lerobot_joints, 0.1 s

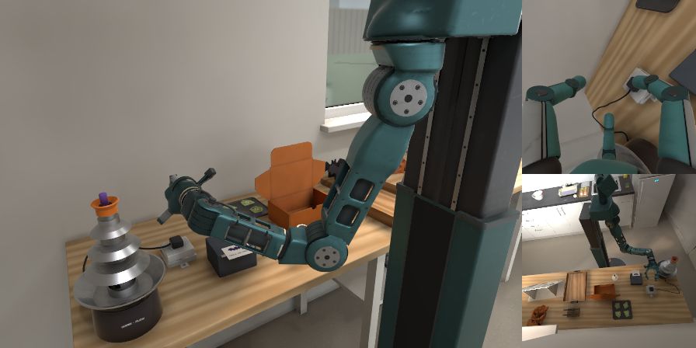R joints 25 15 99 -83 -58 -114, 450 -388 983, 11 -83 -55, -7 55 -83, 80, tips 0 -48 153, 42 24 153, -42 24 152. Torso joints 665. Base. Camera 548 474 1387, -35 -86 -36, -92 39 -3
{"j1.pos": 25.1, "j2.pos": 14.7, "j3.pos": 98.9, "j4.pos": -82.5, "j5.pos": -57.6, "j6.pos": -113.6, "grip.pos": 54, "thumb_x.pos": 0.0, "thumb_y.pos": -47.9, "thumb_z.pos": 152.7, "index_x.pos": 42.0, "index_y.pos": 24.2, "index_z.pos": 152.7, "middle_x.pos": -41.6, "middle_y.pos": 24.0, "middle_z.pos": 152.5, "t1.pos": 664.8, "forward.pos": 0.0, "left.pos": 0.0, "turn_left.pos": 0.0}

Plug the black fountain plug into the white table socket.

{"j1.pos": 24.5, "j2.pos": 14.8, "j3.pos": 100.1, "j4.pos": -82.1, "j5.pos": -58.3, "j6.pos": -115.0, "grip.pos": 54, "thumb_x.pos": 0.0, "thumb_y.pos": -47.8, "thumb_z.pos": 152.7, "index_x.pos": 42.3, "index_y.pos": 24.5, "index_z.pos": 152.7, "middle_x.pos": -42.0, "middle_y.pos": 24.3, "middle_z.pos": 152.5, "t1.pos": 664.8, "forward.pos": 0.0, "left.pos": 0.0, "turn_left.pos": 0.0}
